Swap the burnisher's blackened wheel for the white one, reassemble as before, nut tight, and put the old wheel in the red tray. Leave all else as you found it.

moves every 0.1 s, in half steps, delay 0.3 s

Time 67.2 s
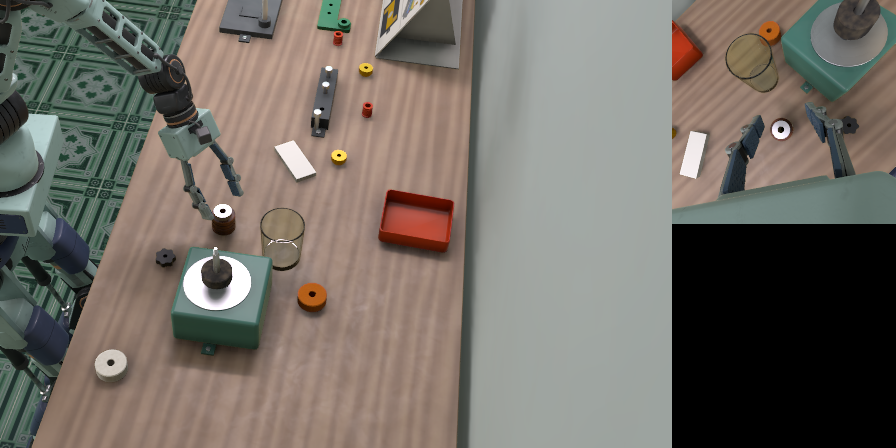C550 R466841545539586468435501424075e382719551

R502436413497518498500
R503438408495518497500
R504444407495516497500
R503450408495514497500
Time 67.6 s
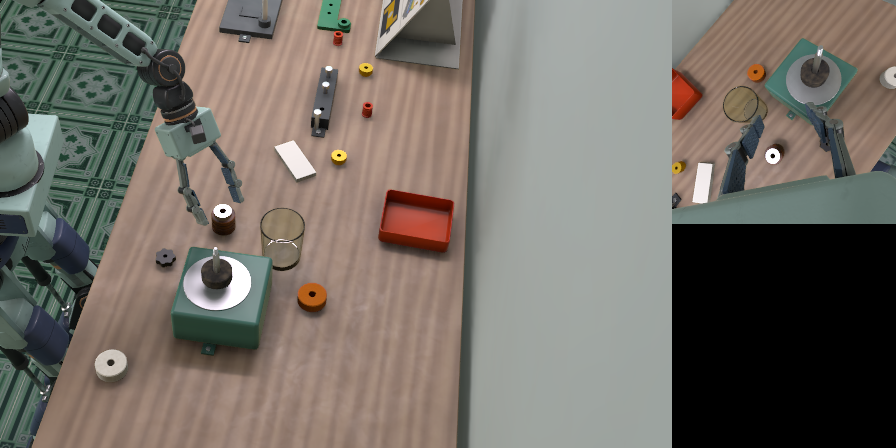C550 R467826526536584460425501434075e371717555

R502462417495512497500
R501484441497508498500
R500500467498506499500
R502502487
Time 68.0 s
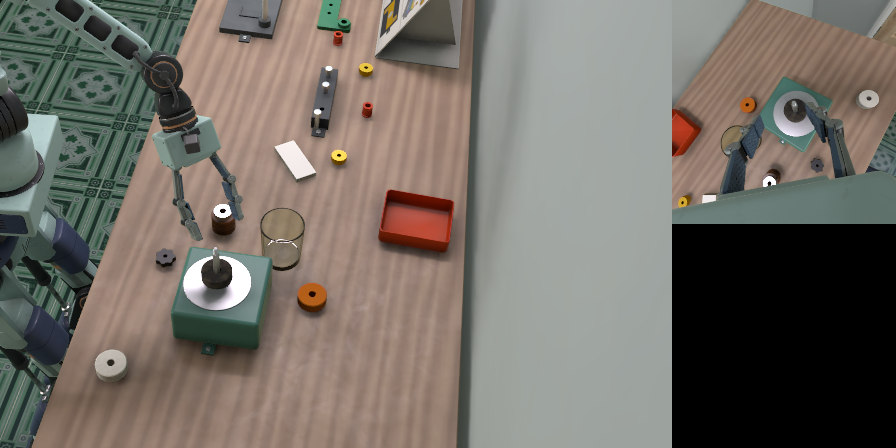C550 R467817507534582455419501442075e369716554

hold
hold
hold
R500522500
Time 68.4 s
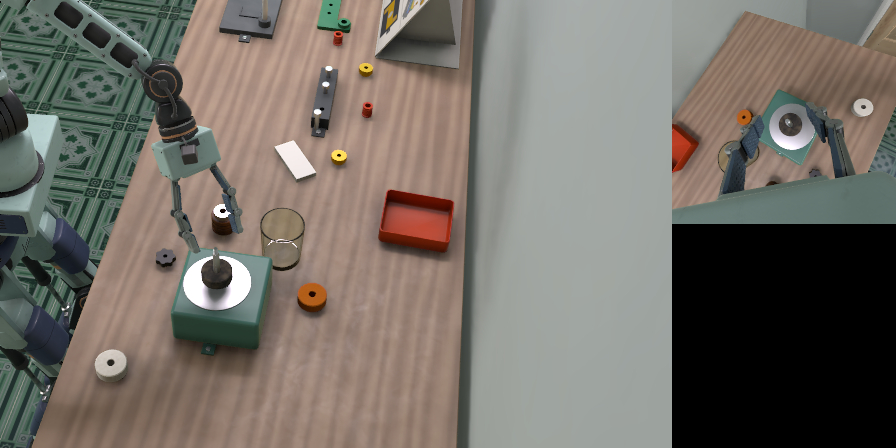C550 R468817505533582454418501443075e370717553

R500544500
R500560500
R499568502
R500566500
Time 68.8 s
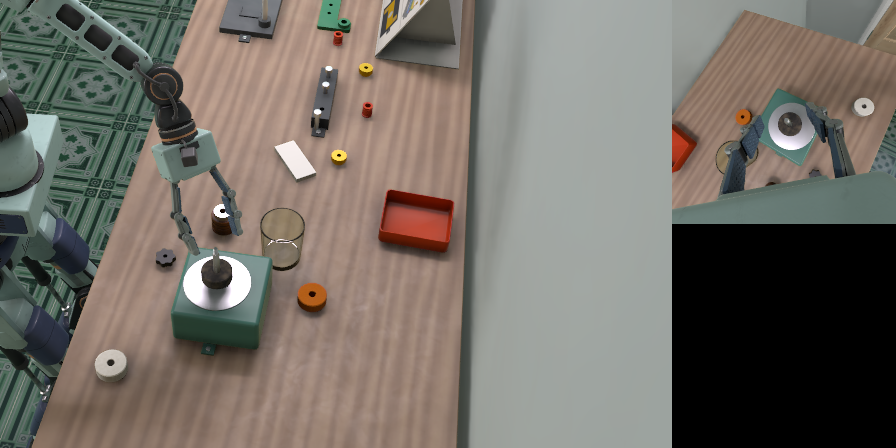C550 R468822505533582454418501443075e372717551

R500562500e537512465
R500548500
R500532500
R501514503
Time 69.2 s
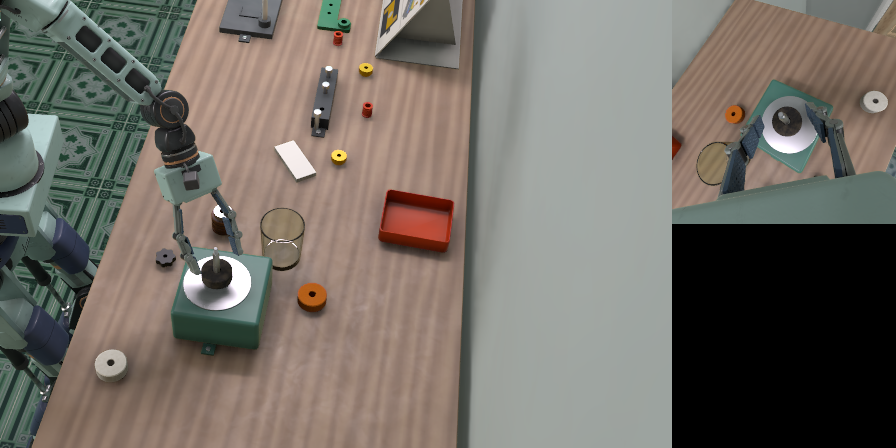C550 R468838505533582454418501443075e381719544

hold
hold
R500500500500498500460
R500500500500500500460
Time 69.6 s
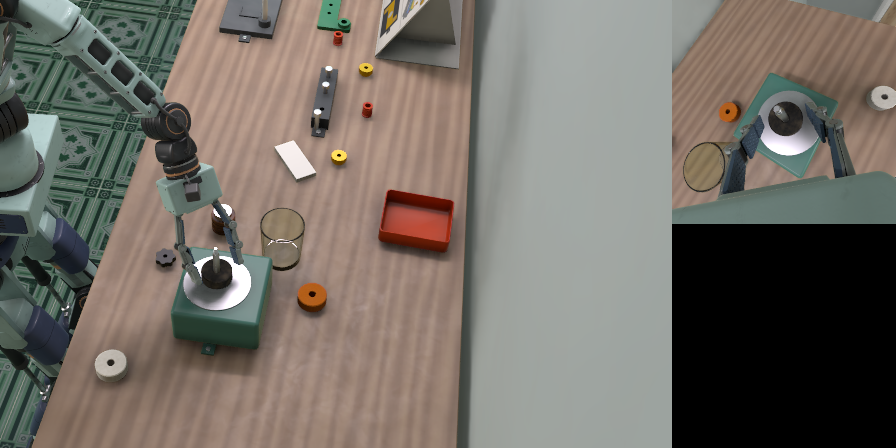C550 R468841505533582454418501443075e384721542

R498500499500500500460
R500500500500500500460
R500500500500500500490
R500500500500500500490
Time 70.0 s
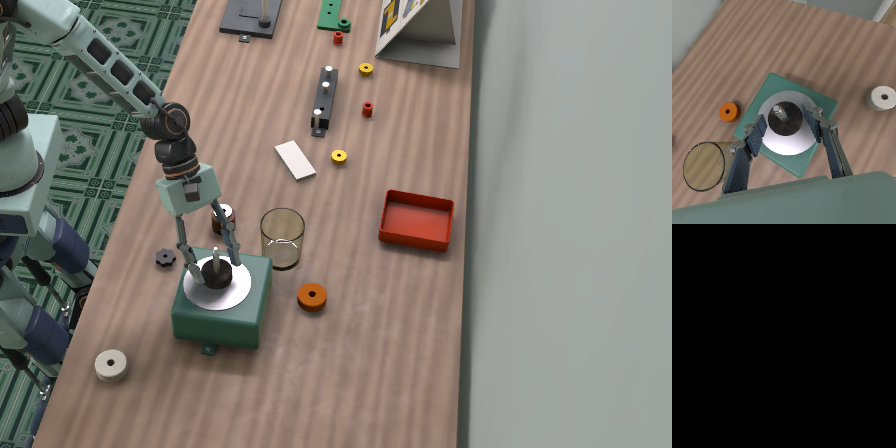C550 R467841505533582454418501443057e383720542

R500500500500500500490
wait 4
R500478500
R500454500
R500436500
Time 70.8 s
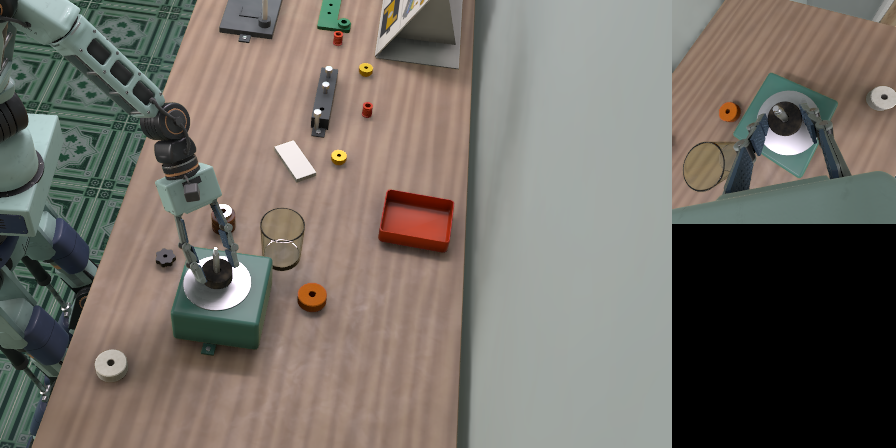C550 R468841505533582454418501443057e383720542

R501430498
R501428498
R502432501
R508442505500498500500
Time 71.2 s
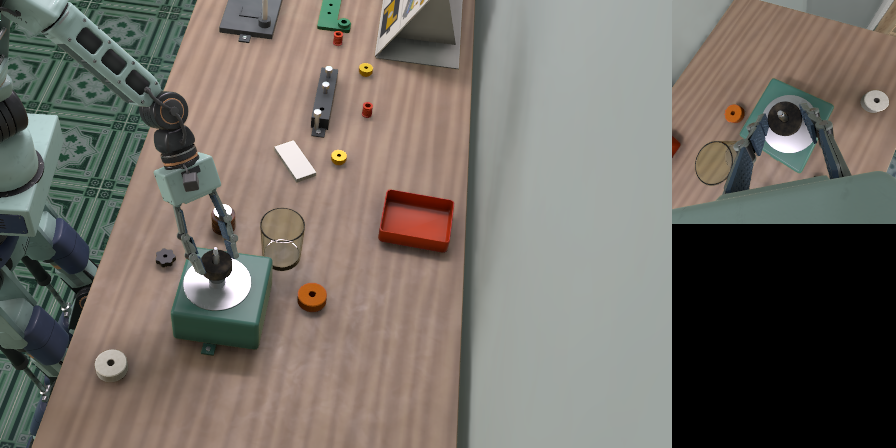C550 R468830505534582454418501443057e375718548

R521456511499496502500
R547474526501492503500
R571492542502488501500
R585506549502484501500
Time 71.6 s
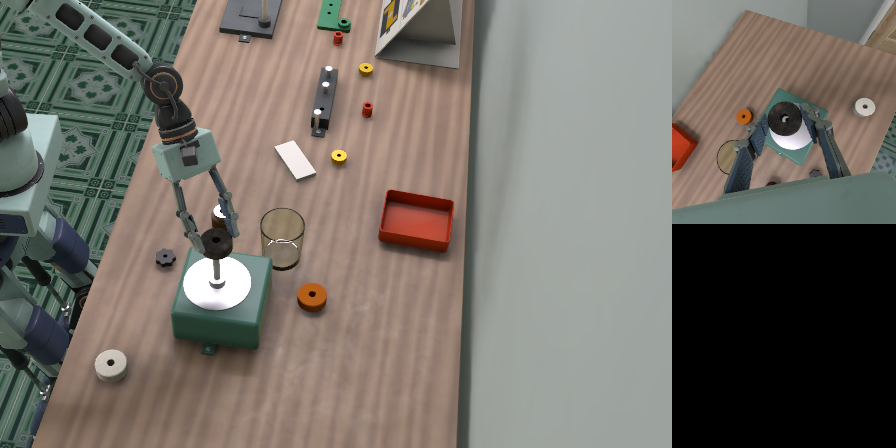C550 R470815506534582454419501442057e370716553

R587516553502482501500
R589524554503480499500
R589526554501478498500
R586528551501478498500
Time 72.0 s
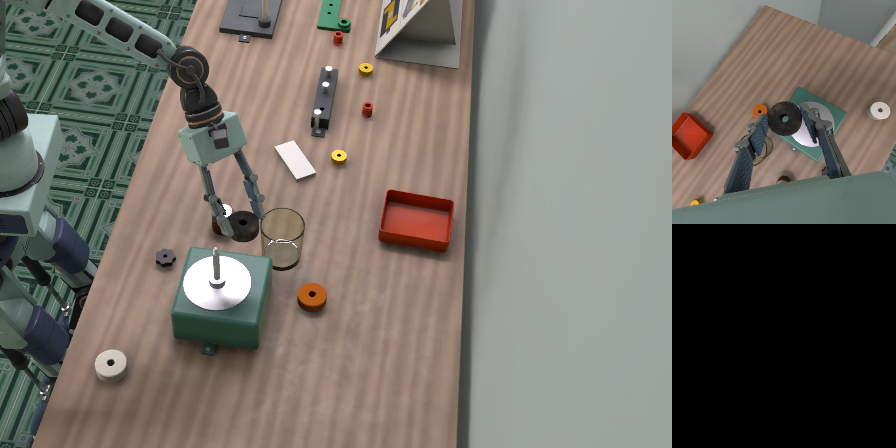C550 R486815516536584459426500433057e382719545

R587530553501476498500e570538470
R586532551501476498500
R586534551501476498500
R586536551501476498500
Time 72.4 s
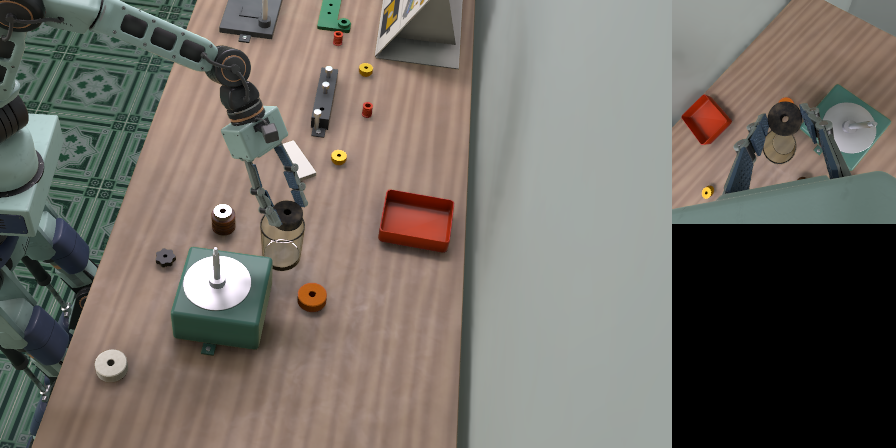C550 R506822528542584466438500422057e398727538

R584538550501476498500
R584538550499476497500
R584538550501478496500
R584540550501478496500
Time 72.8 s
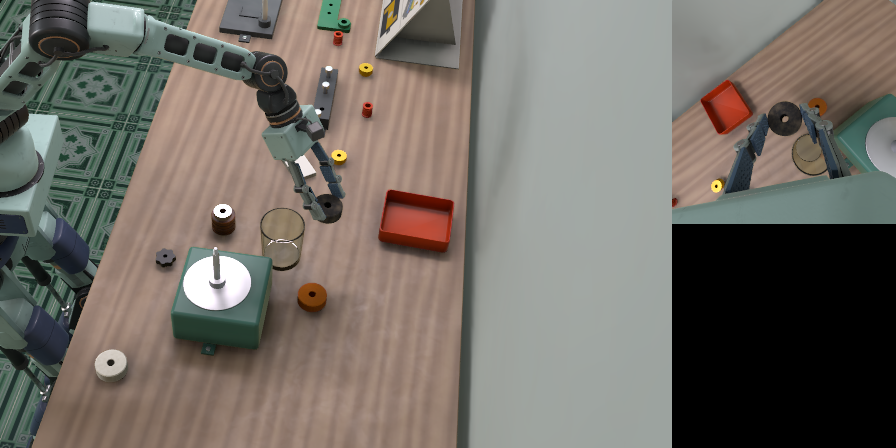C550 R525829540547585475452500412057e413738536

R582542549501478496500
R582542549499478494500
R582544549499480494500
R579548547499482494500
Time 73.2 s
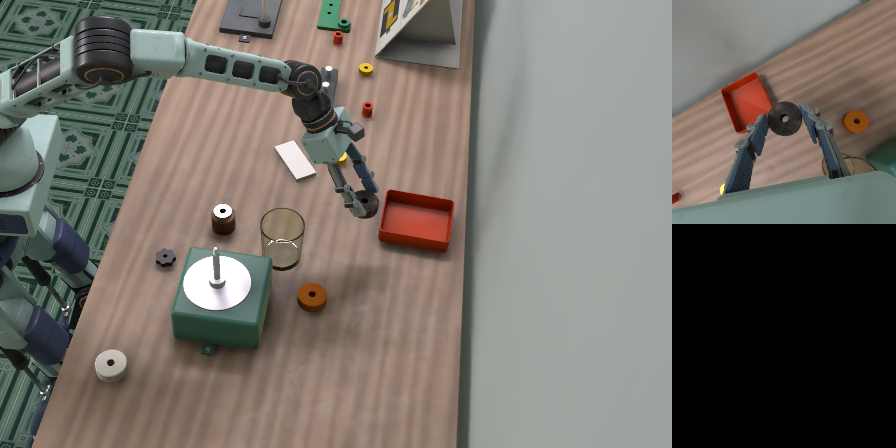C550 R543838551552584483467501406057e428752537

R571548542499484494500
R551540531501490496500
R533532519499494497500
R514516507499496497500
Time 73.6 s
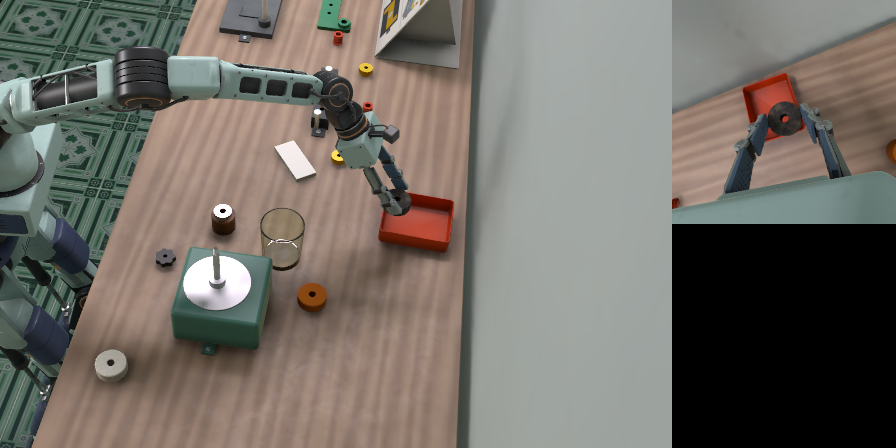C550 R559849562555583489480501402057e440769543

R504504501
hold
hold
R499516497
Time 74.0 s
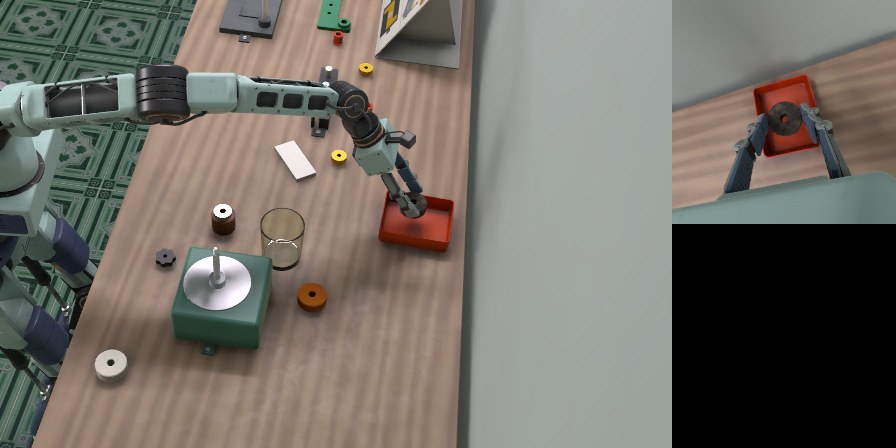C550 R564853564557582491483501401057e443775545

R501530496
R499540497
R500538500
R499534502
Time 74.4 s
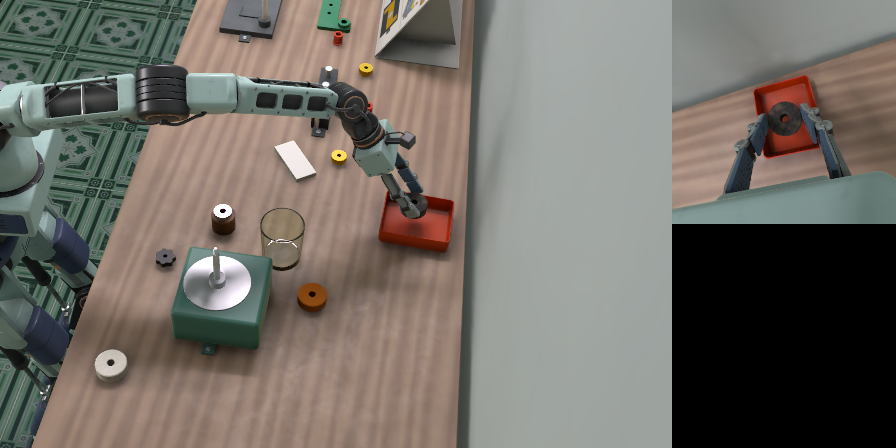C550 R564857564557582491483501401057e443777545

R500528500
R500520500
R500514500
hold
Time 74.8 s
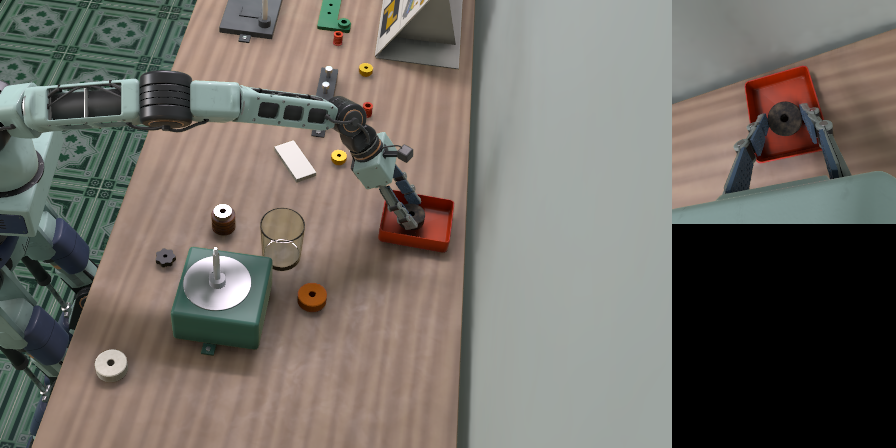C550 R564864564557582491483501401057e444780546

hold
R500506500500500500510
R500506500500500500509
hold
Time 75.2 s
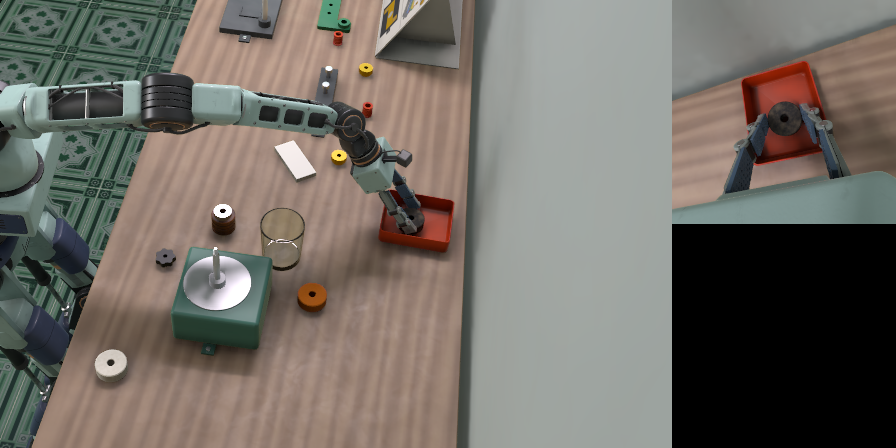C550 R564865564557582491483501401057e445780546

hold
R500486500e498498492
R500462500
R496446495
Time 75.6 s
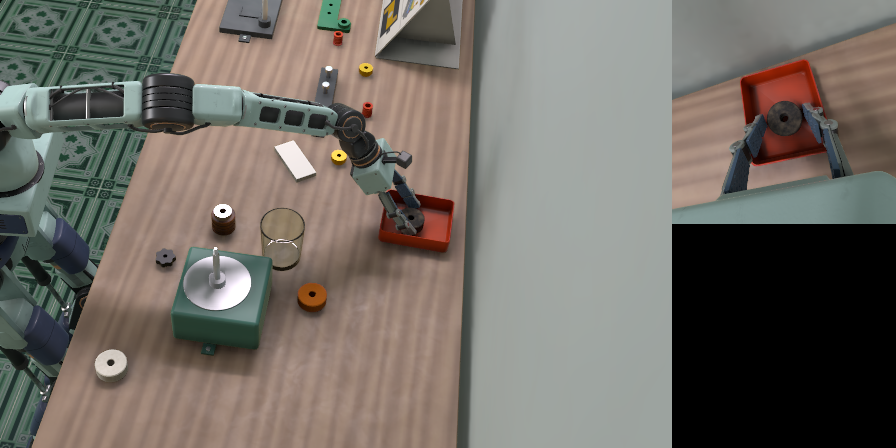C550 R564866564557582491483501401066e445781546

R490438493501502503500
R473436482502508504509
R451436468502512504500
R431438455504514505500
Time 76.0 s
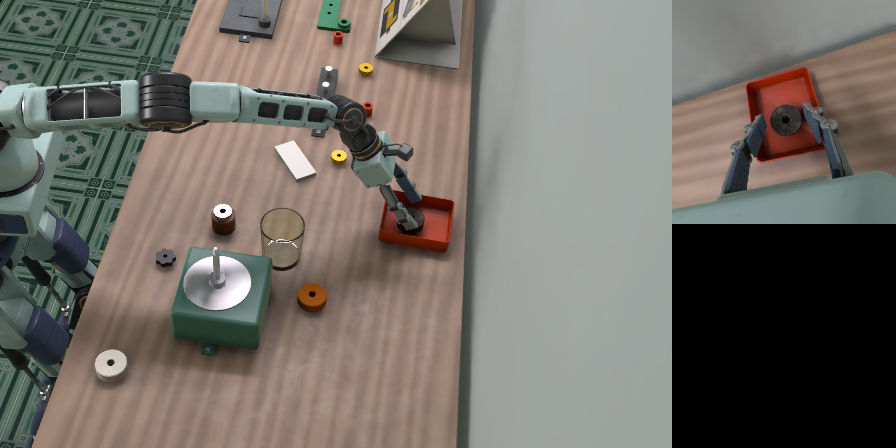C550 R563858563557582491483501401066e443776544

R424444448504516505500
R421450446504518505500
R416454445504520508500
R415456444504520508500
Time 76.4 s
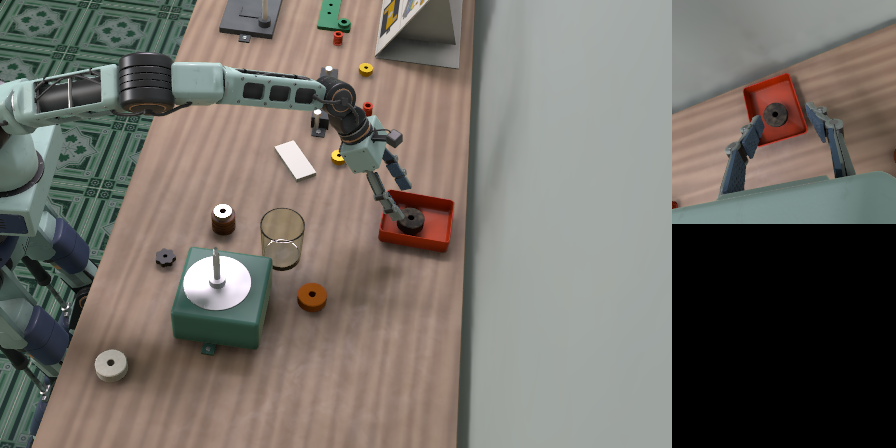C550 R552844555554583488474502403075e433758537

R415458444503522507500
R413462443503522507500e434446483
R415466444504524508500e436454484
R412466440503524507500
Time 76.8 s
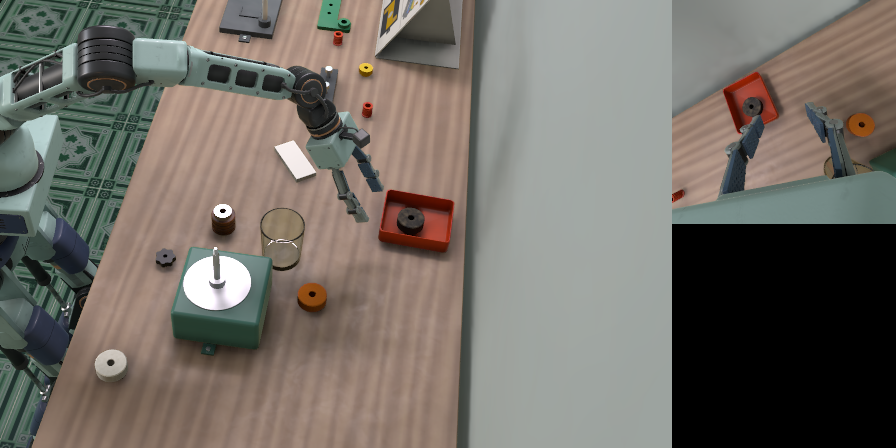C550 R531833541548586482458504409075e418743533

R413468443503524507500
R411472442503526507500
R411474439504526505500
R412476440502526504500
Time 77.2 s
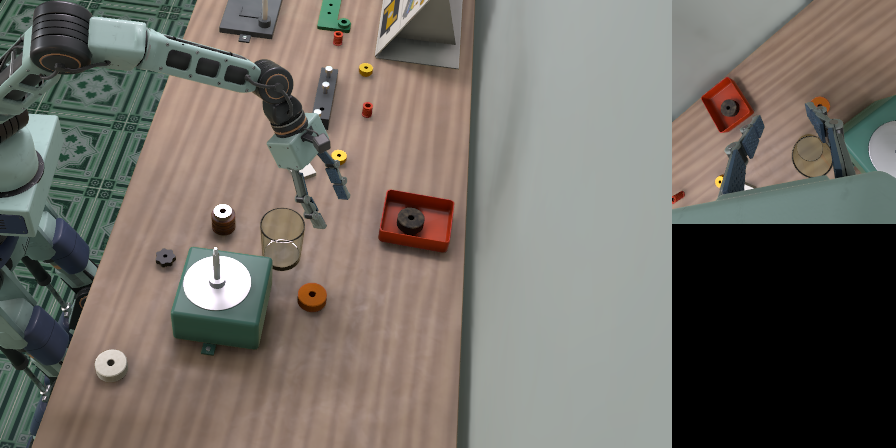C550 R512825529541588476443505418075e403732531

R410476441501526506500
R410480441501526506500
R411484439499526504500
R411488439499528504500
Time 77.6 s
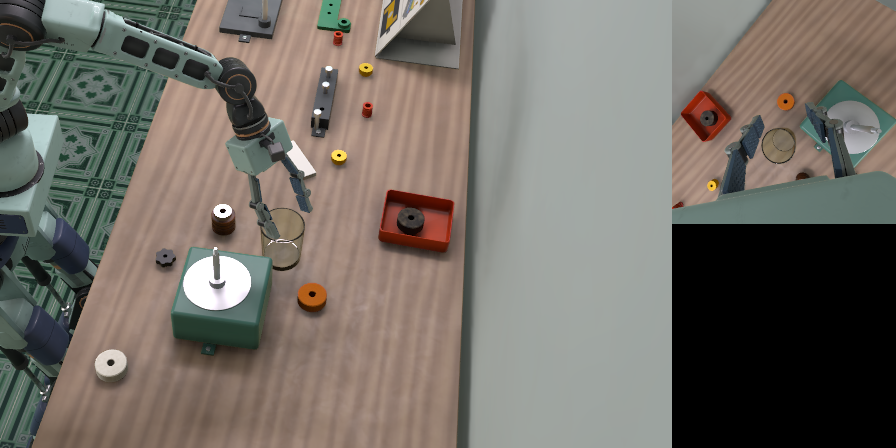C550 R492820515534589470428504431075e388724535

R408492440499528504500
R407496437498526503500
R409498438499524502500
R408506440499526502500
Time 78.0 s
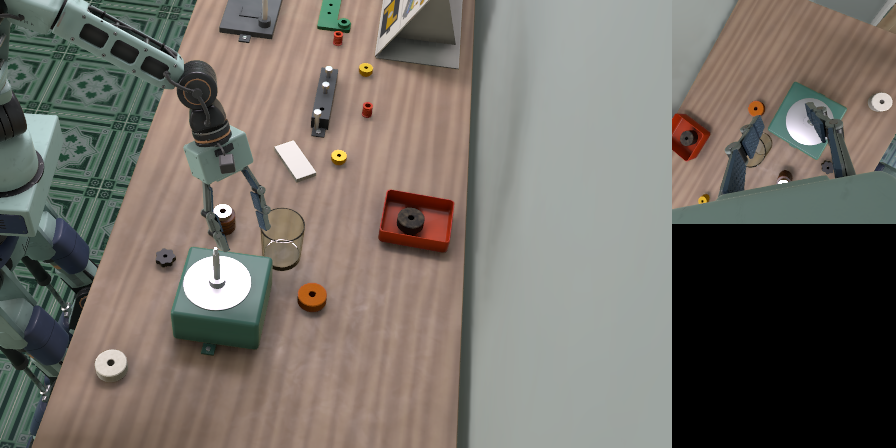C550 R475817504526590465417503445075e376719542

R410512441496526502500
R413520443496524502500
R413530443496522502500
R416542445497522501500
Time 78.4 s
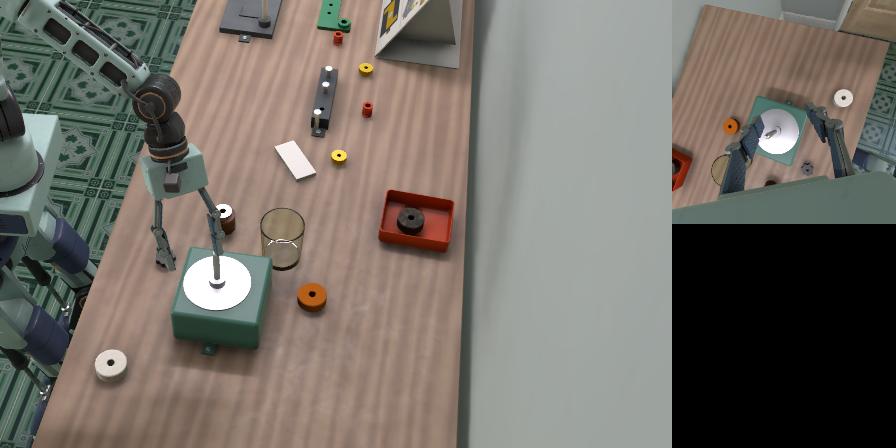C550 R452818488518590459407502464075e369717549

R423554450497522501500
R431566455496520502500
R441582462494520501500
R457590471496518499500e525516433
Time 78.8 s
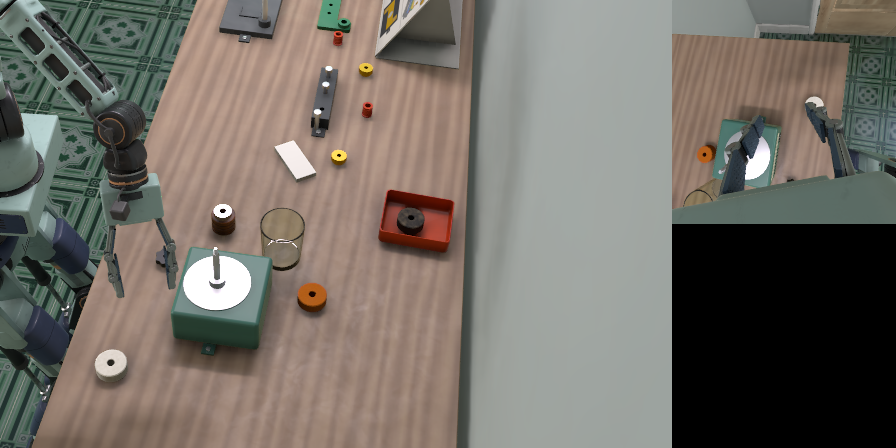C550 R436826477511589456402501478075e367716549

R472596481496516499500
R483586489496512499500
R495566497497510501500
R500538500498506499500
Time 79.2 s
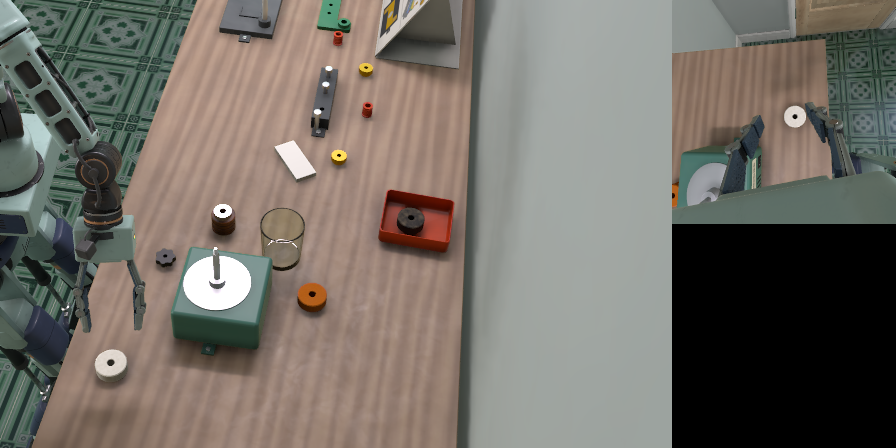C550 R424847469504588452400501494075e373720535

R500516500
hold
hold
hold
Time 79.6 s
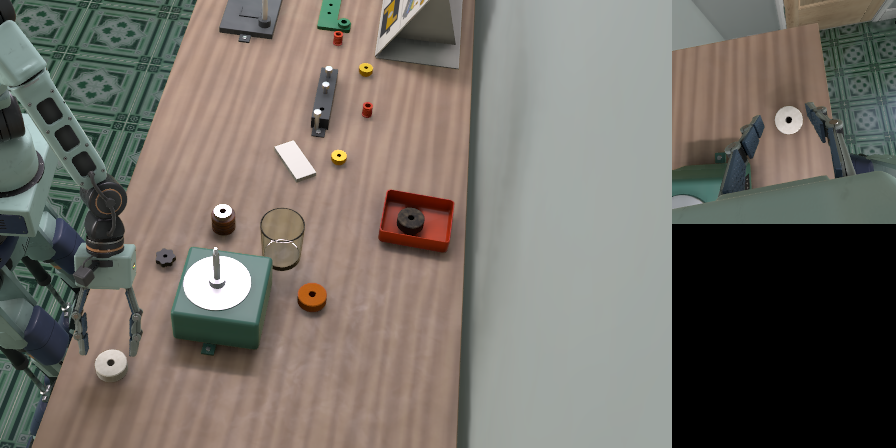C550 R423857468502587451400501499075e379723528

R498516499
R497532501
R499542502
R500542500
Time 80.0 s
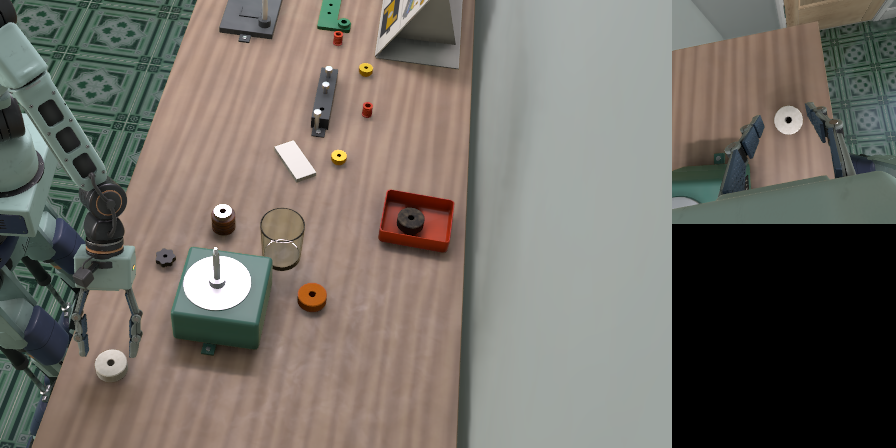C550 R422859468502587451400501499075e380724527

R500536500
R500526500
R497512501
hold
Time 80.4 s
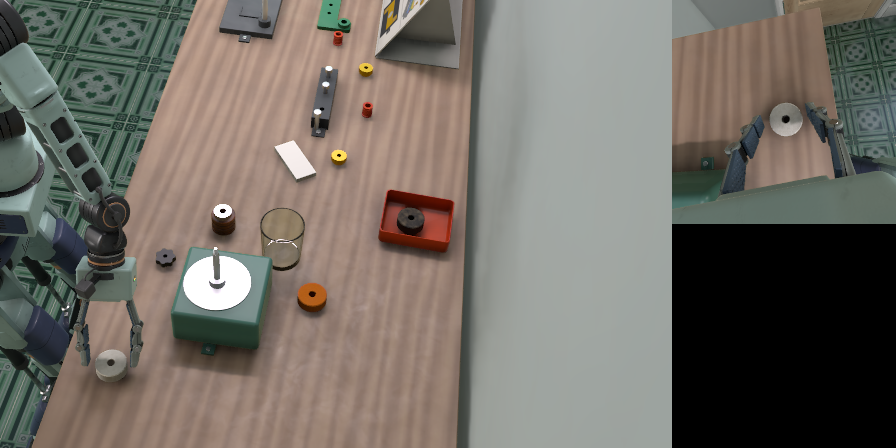C550 R423867468502587451400501499075e385728521

R500500500
R500500500500500500460
R500500500500500500460
R500500500500500500460
R500500500500500500460
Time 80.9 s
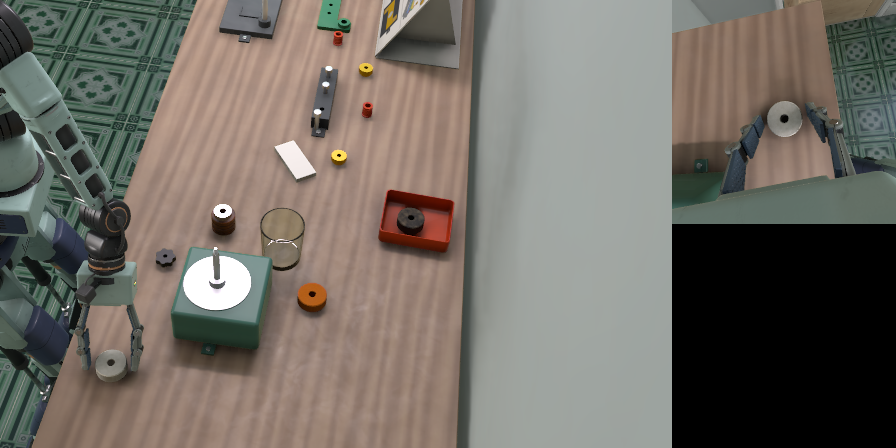C550 R422868468502587451400501499075e386729520

R500500500500500500460
R500500500500500500490
R500500500500500500490
R500500500500500500490
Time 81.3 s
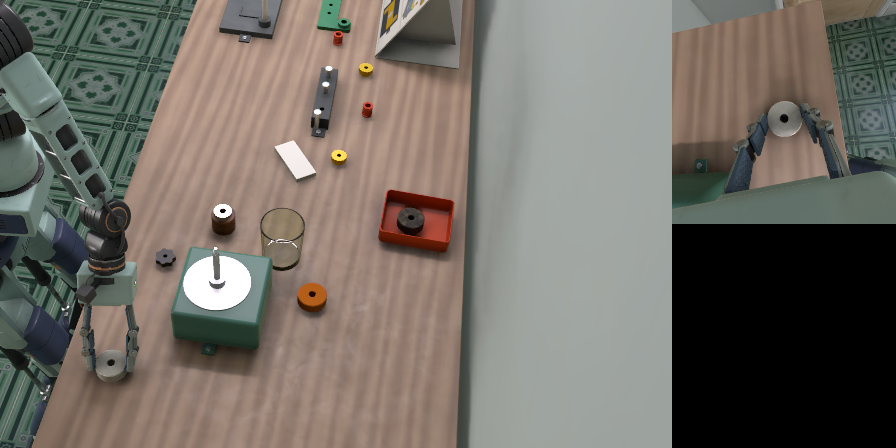C550 R422868468502587451400501499057e386729520

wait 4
R502478501
R503452502502498501500
R514428512502492501500
R527414520500486500500
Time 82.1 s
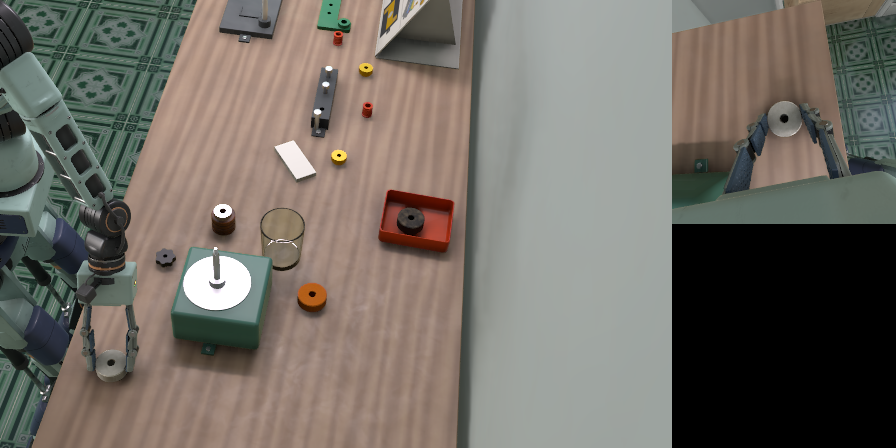C550 R422868468502587451400501499057e385728521

R538412530500484500500
R548414536502482501500
R555422541502482501500
R558428543502480501500
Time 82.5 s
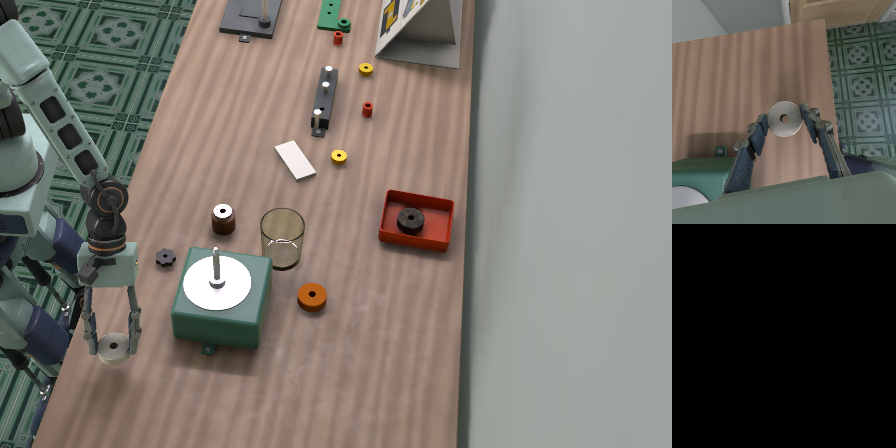C550 R427851472505587451400501491057e376720535

R560430544502480501500
R563432546501480498500
R565438550501480498500
R569440552500478500500
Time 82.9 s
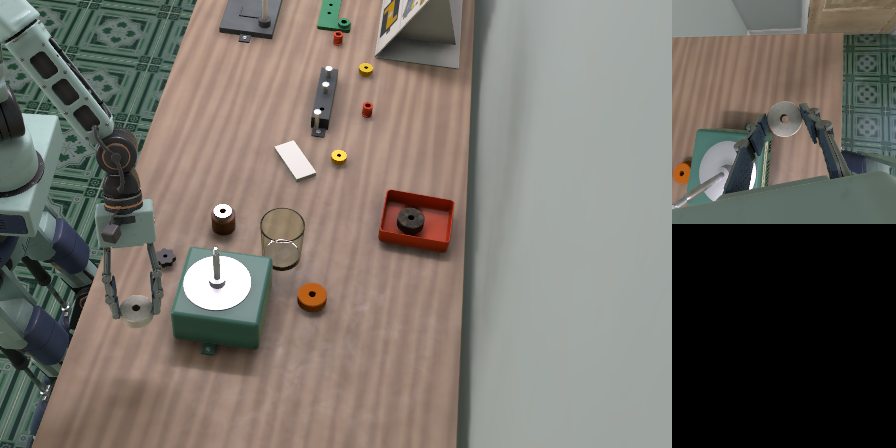C550 R440832482512587453403500475057e370717547

R572446554500480500500
R572456554498482499500
R567472551498486499500
R560488544500488500500
